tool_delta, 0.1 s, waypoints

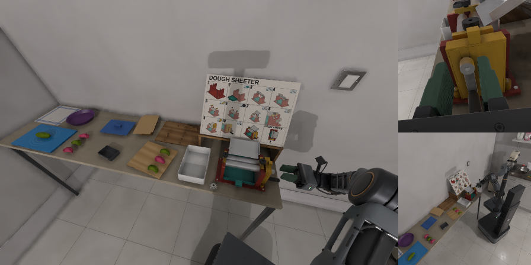R 368 558 333, -96 -1 27, 27 0 96, 30. Base. Head 33 44. Camera 669, 0 69 72, 100 0 0

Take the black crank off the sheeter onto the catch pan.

R484500530504500500500 E497500
